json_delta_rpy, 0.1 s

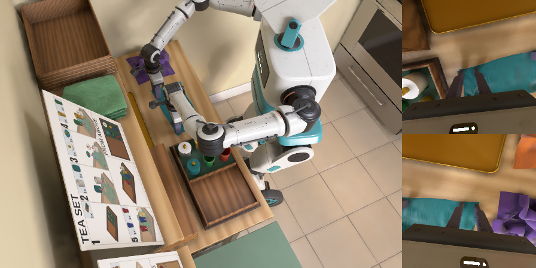R 554 -140 15, 0 0 -100, 35 -94 0, 34. L 466 52 16, -1 0 -100, 30 -96 0, 33. Base. Camera 435 778 1230, -5 -49 -87, -100 6 3

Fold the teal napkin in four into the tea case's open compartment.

{}
